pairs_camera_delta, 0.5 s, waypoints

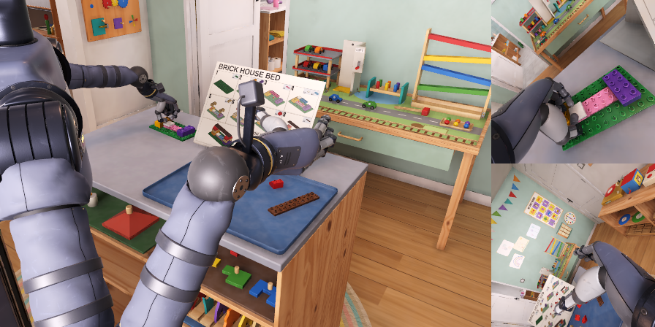R 73 -75 666, 0 -50 87, 98 18 10, 96, tips 15 -12 123, 21 106 124, 4 106 125, -13 107 122, -28 104 102. L -296 -161 1591, 1 89 45, -66 34 -67, 6, tips 17 -31 106, 18 -62 108, 6 -43 74, -10 -40 66, -21 -40 60. Base. Camera 1421, 2 -88 -47

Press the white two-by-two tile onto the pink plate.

R: position x=+0 y=+0 z=+0 | L: position x=+0 y=+11 z=+6 grip=-2 thumb thumb_x=+1 thumb_y=-1 thumb_z=+0 index index_x=+0 index_y=+1 index_z=-1 middle middle_x=+0 middle_y=-1 middle_z=+0 ring ring_x=+0 ring_y=+0 ring_z=+0 little little_x=+0 little_y=+1 little_z=+0 | base forward=+0 left=+0 turn_left=+0.0
